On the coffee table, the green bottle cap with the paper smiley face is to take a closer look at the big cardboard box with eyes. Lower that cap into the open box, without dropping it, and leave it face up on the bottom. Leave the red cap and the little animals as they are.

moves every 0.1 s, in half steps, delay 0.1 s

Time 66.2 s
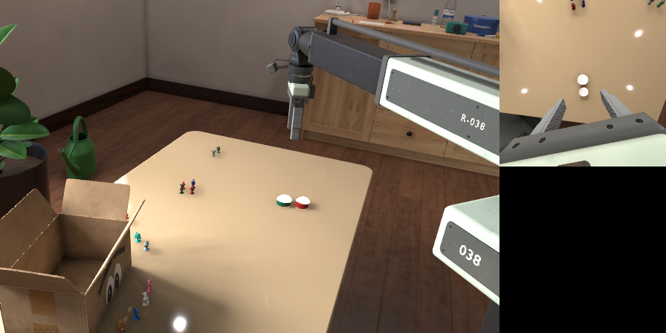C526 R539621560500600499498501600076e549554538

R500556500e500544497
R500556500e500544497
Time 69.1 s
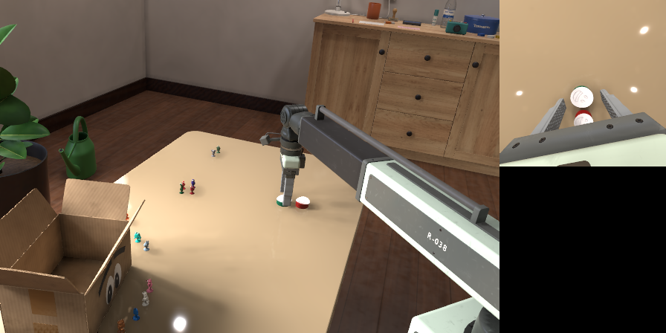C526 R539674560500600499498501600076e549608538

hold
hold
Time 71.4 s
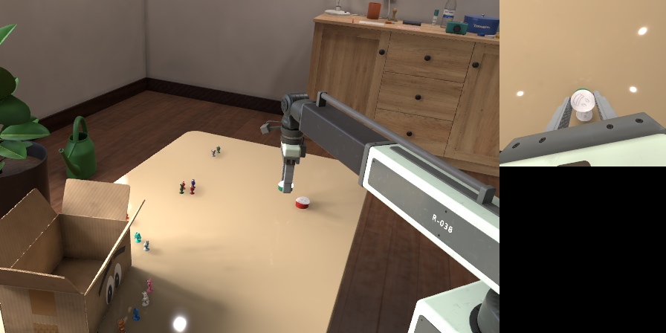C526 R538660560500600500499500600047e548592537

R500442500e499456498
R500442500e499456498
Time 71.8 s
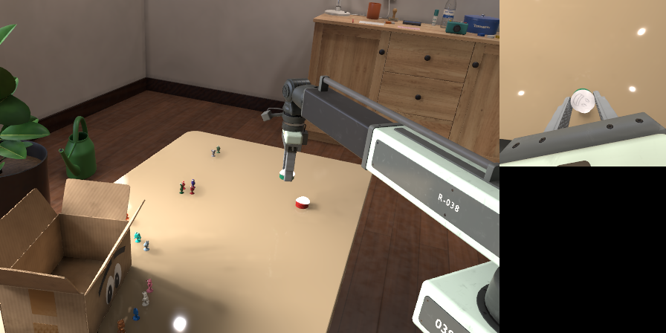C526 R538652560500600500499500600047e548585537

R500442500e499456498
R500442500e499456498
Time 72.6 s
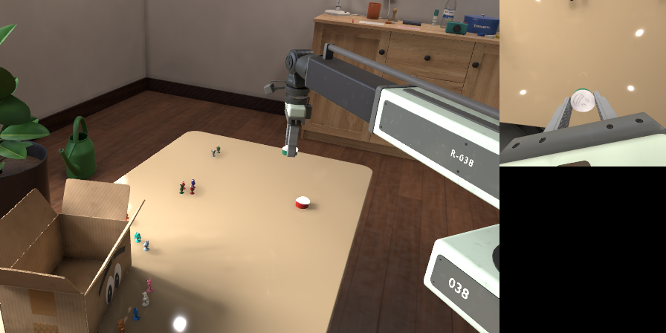C526 R538632560500600500499500600047e548565537

R500448500e499456498
R500458500e499458498
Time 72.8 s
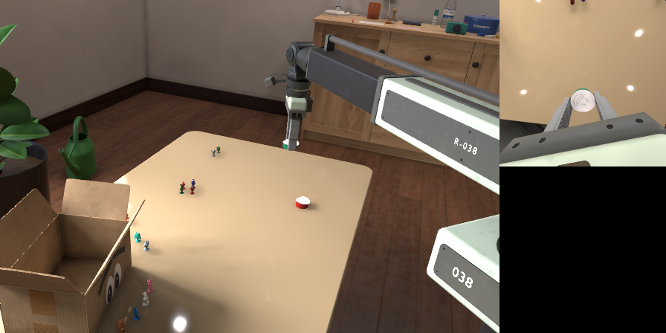C526 R538627560500600500499500600047e548560537

R500470500e499472498
hold
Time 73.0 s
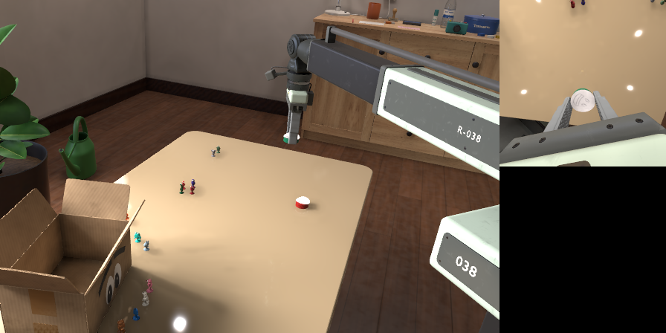C526 R538622560500600500499500600047e548555537

R500498500
hold
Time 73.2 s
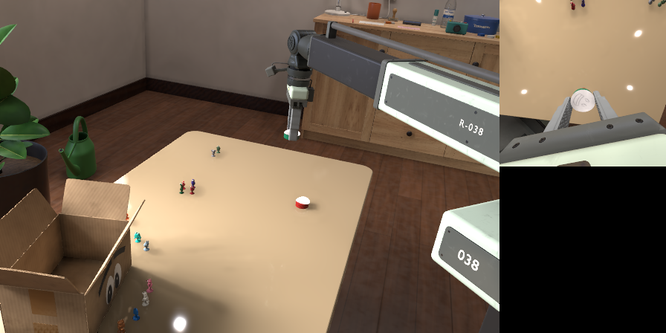C526 R538620560500600500499500600047e548553537

hold
R484500485500502500500
R464500465500506500500
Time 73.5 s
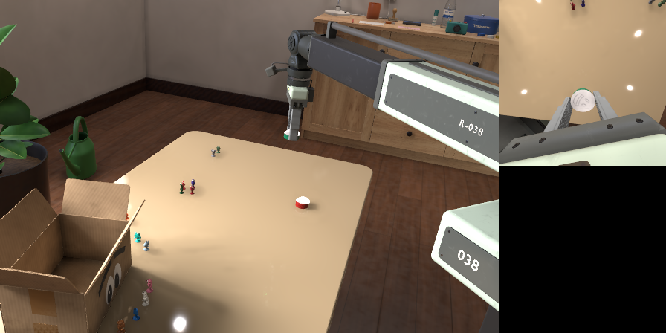C526 R538620560500600500498500600047e548553537

R442500445502508499500
R427500431500510500500
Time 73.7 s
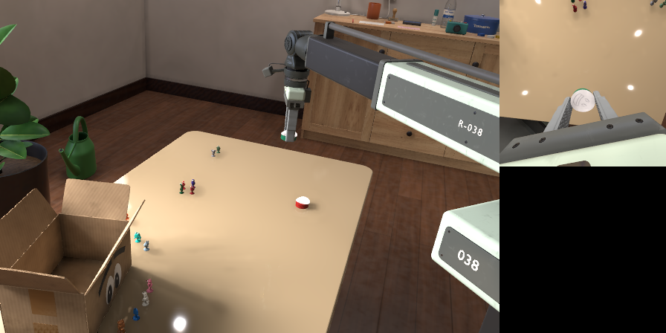C526 R535620556500600500501500600047e545553534

R420500423500512500500
R420500423498512501500
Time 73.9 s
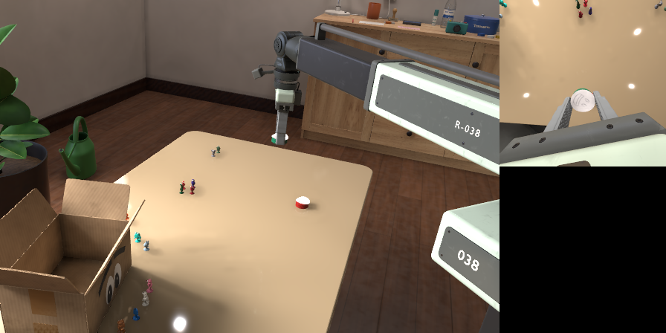C526 R527620549500600500504500600047e538553527

R420500423498510501500
R422500425498510501500
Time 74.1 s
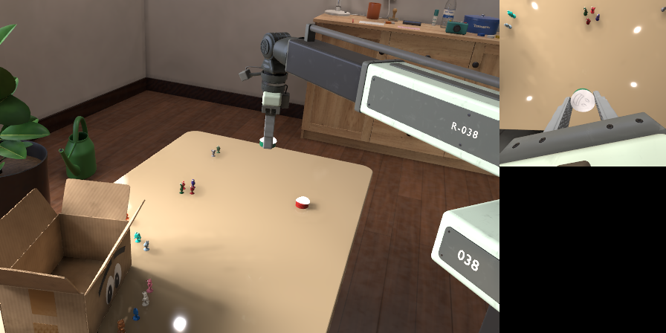C526 R518620540500600501509499600047e531553519

R420500426500512500500
R420500426500512500500
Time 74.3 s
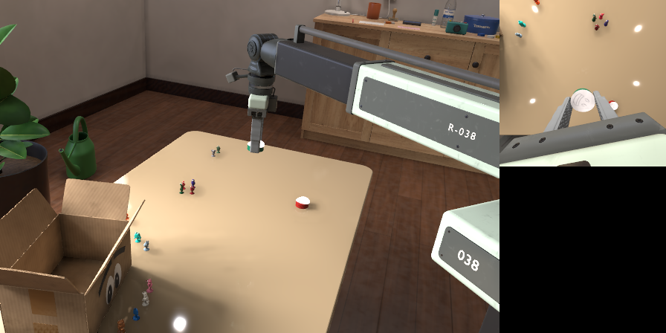C526 R510620532500600500513500599047e524553511

R419500425498512501500
R420500423498512501500
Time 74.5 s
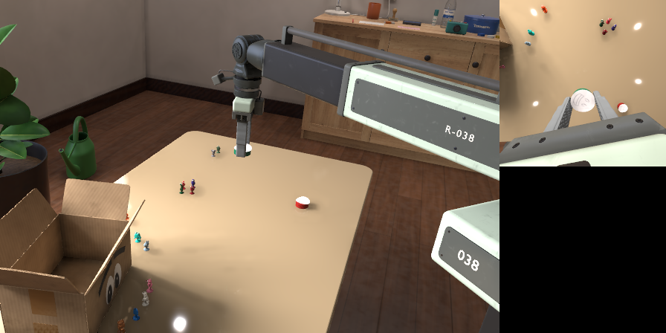C526 R499620522501600501519499598047e512553501

R420500423498512501500
R420500423498512501500
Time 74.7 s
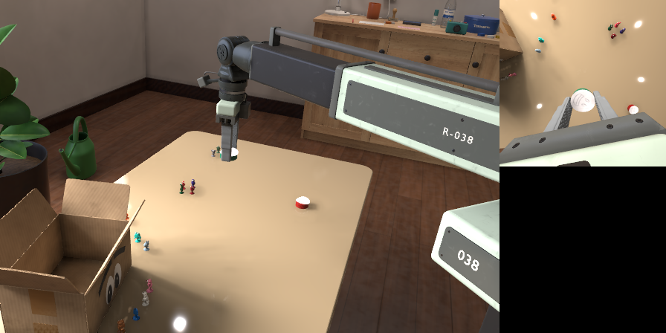C526 R492620516500600501522499598047e509553497

R422500425498512501500
R420500426500510500500
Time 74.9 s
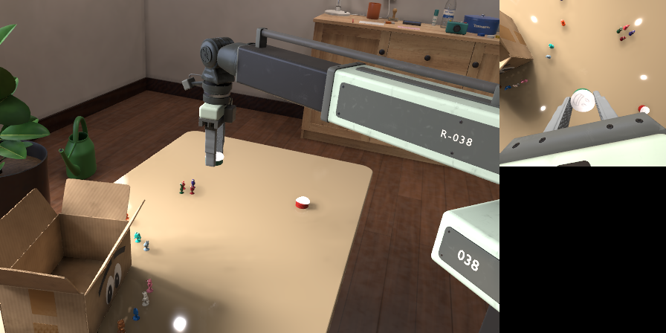C526 R481620505500600500528500596047e497553486

R419500425500510500500
R420500423498512501500
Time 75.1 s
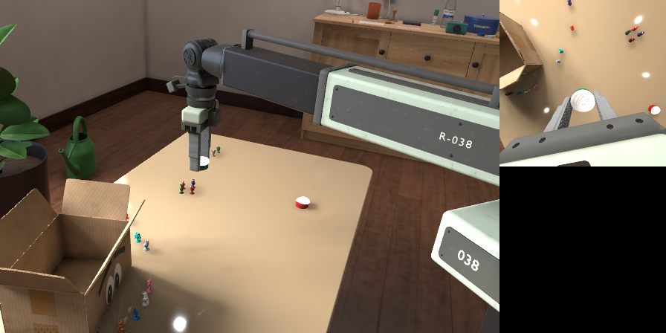C526 R472620497501600501531499595047e489553479

R420500423498512501500
R419500425498512501500
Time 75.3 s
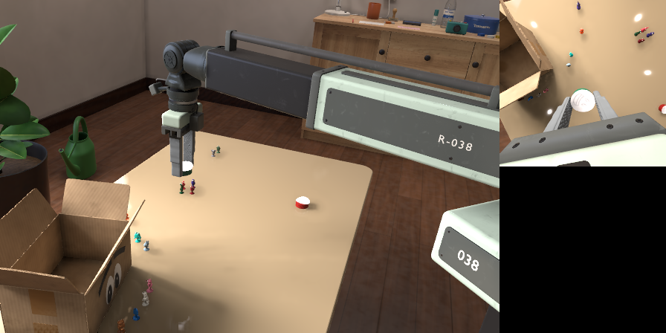C526 R464620489501600500536499593047e482553472

R419500425498512501500
R422500425498510501500
